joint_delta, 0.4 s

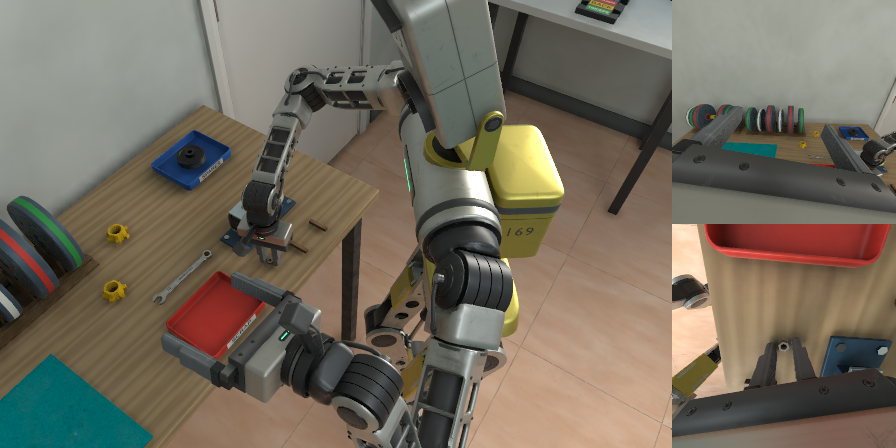R joints 65 36 -94 104 -115 78 1, 382 -119 14, 0 0 -100, 94 -33 0, 22. L joints 23 50 38 131 -91 76 -12, 393 307 499, 84 -53 -7, -53 -81 -24, 110. Torso joints 447. Base. Camera 257 646 1069, -2 -63 -77, -100 4 0

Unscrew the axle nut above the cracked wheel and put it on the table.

R527537545553538557640500 B500500500
